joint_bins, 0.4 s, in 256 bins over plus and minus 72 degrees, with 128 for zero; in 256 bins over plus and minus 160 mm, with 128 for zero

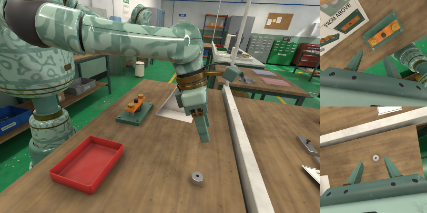R joints 72 32 -64 40 -144 78 3, 665 -411 194, 36 -12 -92, -30 -95 1, 58. L joints 65 12 -60 86 114 -140 -131, 472 53 243, 0 0 -100, -92 -40 0, 58. Torso joints 470. Base. Camera 523 -742 425, 6 89 -46, 100 -4 6

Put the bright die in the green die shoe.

129 128 125 128 131 127 129 133 130 129 125 128 128 132 126 135 124 128 128 128
